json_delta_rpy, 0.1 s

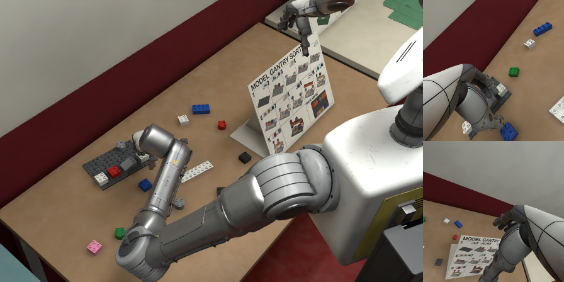R 560 -54 500, 0 0 -100, 100 0 0, 104, tips 9 -10 133, 25 112 135, 7 113 135, -11 113 131. L 607 353 95, 1 1 -100, -100 -5 -1, 45, tips 14 -20 134, 26 -81 135, 7 -81 135, -11 -43 71. Base. Camera -386 624 1306, 61 -30 -74, -37 -93 7

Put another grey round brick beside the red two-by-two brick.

{"left": {"position": {"x": -22.0, "y": -8.7, "z": -0.9}, "rotation": {"roll": 0.0, "pitch": -0.1, "yaw": -2.1}, "grip": 0.44}}
